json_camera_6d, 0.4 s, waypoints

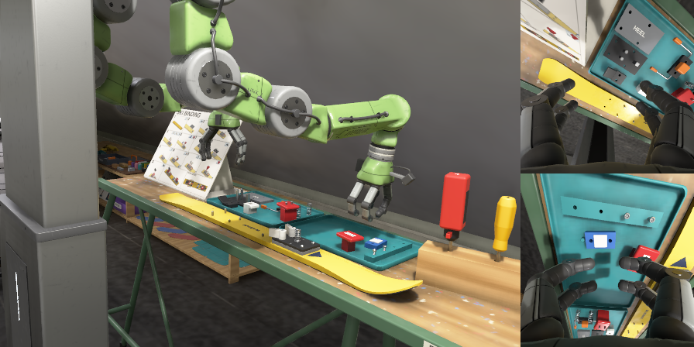R 257 106 1105, -15 95 28, -64 12 -76, 30, tips 18 -23 131, 18 23 131, -18 23 131, -18 -23 131. L -114 -49 1397, -4 98 20, 94 11 -31, 94, tips 18 55 147, 18 -55 147, -18 -55 147, -18 55 147. Base. Camera 1249, 4 -98 -20
{"right": {"position": [0.257, 0.106, 1.105], "rotation": [0.752, 0.289, -0.592, -0.642, 0.120, -0.757], "gripper": 0.030, "thumb": [0.018, -0.023, 0.131], "index": [0.018, 0.023, 0.131], "middle": [-0.018, 0.023, 0.131], "ring": [-0.018, -0.023, 0.131]}, "left": {"position": [-0.114, -0.049, 1.397], "rotation": [0.329, -0.179, 0.927, 0.943, 0.105, -0.315], "gripper": 0.094, "thumb": [0.018, 0.055, 0.147], "index": [0.018, -0.055, 0.147], "middle": [-0.018, -0.055, 0.147], "ring": [-0.018, 0.055, 0.147]}, "base": [0.000, 0.000, 0.000]}

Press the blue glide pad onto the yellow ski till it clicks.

{"right": {"position": [0.271, 0.112, 1.111], "rotation": [0.738, 0.298, -0.605, -0.659, 0.128, -0.741], "gripper": 0.031, "thumb": [0.018, -0.023, 0.131], "index": [0.018, 0.023, 0.131], "middle": [-0.018, 0.023, 0.131], "ring": [-0.018, -0.023, 0.131]}, "left": {"position": [-0.114, -0.049, 1.397], "rotation": [0.329, -0.178, 0.927, 0.943, 0.106, -0.314], "gripper": 0.094, "thumb": [0.018, 0.055, 0.146], "index": [0.018, -0.055, 0.147], "middle": [-0.018, -0.055, 0.147], "ring": [-0.018, 0.055, 0.147]}, "base": [0.000, 0.000, 0.000]}
